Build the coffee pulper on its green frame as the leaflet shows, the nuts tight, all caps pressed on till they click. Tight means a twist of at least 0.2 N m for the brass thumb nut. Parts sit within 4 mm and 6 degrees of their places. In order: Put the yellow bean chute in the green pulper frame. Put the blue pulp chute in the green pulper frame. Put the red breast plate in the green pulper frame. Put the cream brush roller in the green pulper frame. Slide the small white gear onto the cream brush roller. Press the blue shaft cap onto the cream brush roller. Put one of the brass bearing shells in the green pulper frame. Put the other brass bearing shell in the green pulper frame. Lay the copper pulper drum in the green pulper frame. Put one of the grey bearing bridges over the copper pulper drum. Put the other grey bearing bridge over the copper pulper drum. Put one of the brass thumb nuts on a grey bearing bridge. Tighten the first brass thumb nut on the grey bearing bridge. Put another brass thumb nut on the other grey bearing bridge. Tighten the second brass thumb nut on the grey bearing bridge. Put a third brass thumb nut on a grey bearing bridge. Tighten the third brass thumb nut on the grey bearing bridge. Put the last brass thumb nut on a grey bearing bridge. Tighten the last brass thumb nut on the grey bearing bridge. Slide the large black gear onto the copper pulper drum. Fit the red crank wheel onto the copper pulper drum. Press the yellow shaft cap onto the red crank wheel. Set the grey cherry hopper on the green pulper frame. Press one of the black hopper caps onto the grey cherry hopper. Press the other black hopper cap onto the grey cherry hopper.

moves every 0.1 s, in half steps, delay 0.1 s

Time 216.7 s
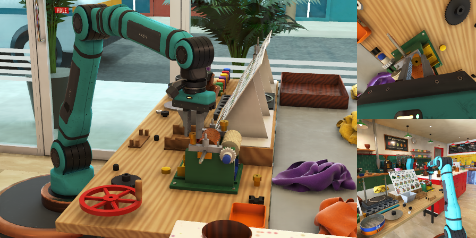C518 R510623595500600500420500560025

R499500502500634500500
R499500502500634500500
R499500502500632500500
R497500501500632500500
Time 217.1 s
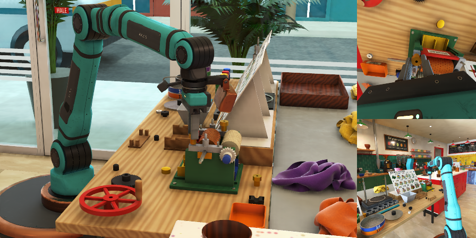C518 R510623595500600500491500600025

R498500499500632500500
R498500499500634500500
R500500500500632500500
R500500500500632500500
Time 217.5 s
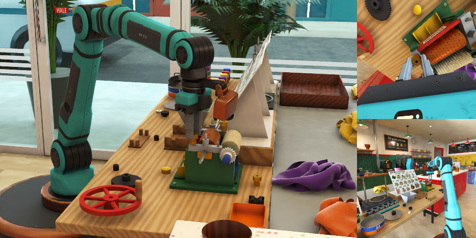C518 R510623595500600500567500574025

R500500500500632500500
R498500499500634500500
R498500499498634499500
R498500499499632502500
